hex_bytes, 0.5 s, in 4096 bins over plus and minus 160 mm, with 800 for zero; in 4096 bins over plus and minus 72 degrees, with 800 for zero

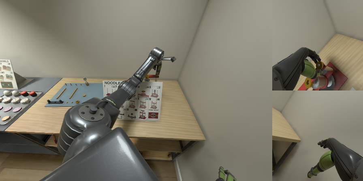R 354 574 27, 46 81 36, 64 -58 50, 96, tips 15 -12 123, 21 106 124, 4 106 125, -13 107 122, -28 104 102. L 178 409 654, 0 100 -1, -32 -1 -95, 25, tips 14 -26 125, 24 -66 125, 6 -66 125, -10 -40 64, -21 -39 58. Base. Head 51 43. Camera 646, 0 68 74, 100 0 0

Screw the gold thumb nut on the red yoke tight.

7FD7FF7FF8008008000008008008008008008008008008008008008008008008007FF809800802802A31F2380D7567CC7ED84F7EA7FF8547E48018027C680C7FF7D07FF7FF801800800
